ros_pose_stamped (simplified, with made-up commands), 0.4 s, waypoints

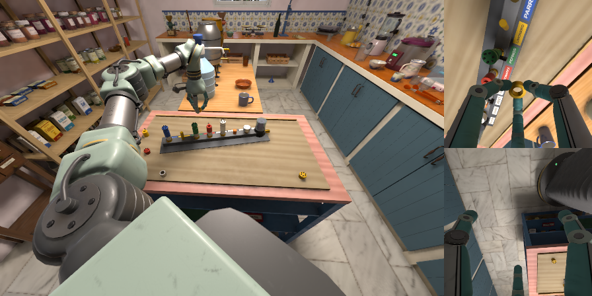R 396 -381 267, 0 0 -100, 0 100 0, 142, tips 0 -82 147, 71 41 147, -71 41 147. L 523 548 173, -1 1 -100, -14 99 1, 24, tips 0 19 146, 17 -10 146, -18 -10 146. Base. Head 39 46. Camera 89 50 573, 54 43 -73, 62 -78 0
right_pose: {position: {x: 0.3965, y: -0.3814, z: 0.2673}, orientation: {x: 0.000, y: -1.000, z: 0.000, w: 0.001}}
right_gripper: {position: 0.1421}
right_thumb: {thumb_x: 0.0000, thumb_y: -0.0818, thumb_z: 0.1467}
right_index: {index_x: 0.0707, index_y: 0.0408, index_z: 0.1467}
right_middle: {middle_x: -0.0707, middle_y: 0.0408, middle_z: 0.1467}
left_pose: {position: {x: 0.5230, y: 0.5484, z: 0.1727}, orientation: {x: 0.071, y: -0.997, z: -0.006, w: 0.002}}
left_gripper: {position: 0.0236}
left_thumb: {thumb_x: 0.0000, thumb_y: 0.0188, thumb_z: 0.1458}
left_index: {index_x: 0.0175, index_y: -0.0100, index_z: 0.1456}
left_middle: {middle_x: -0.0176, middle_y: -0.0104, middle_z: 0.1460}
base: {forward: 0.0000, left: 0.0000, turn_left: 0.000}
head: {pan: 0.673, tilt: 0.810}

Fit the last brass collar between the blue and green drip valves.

right_pose: {position: {x: 0.3960, y: -0.3810, z: 0.2677}, orientation: {x: 0.000, y: -1.000, z: -0.001, w: 0.002}}
left_pose: {position: {x: 0.4183, y: 0.5635, z: 0.1649}, orientation: {x: 0.043, y: -0.999, z: -0.003, w: 0.004}}
left_gripper: {position: 0.0085}
left_thumb: {thumb_x: 0.0000, thumb_y: 0.0118, thumb_z: 0.1438}
left_index: {index_x: 0.0074, index_y: -0.0058, index_z: 0.1408}
left_middle: {middle_x: -0.0066, middle_y: -0.0034, middle_z: 0.1409}
base: {forward: -0.0001, left: 0.0001, turn_left: 0.000}
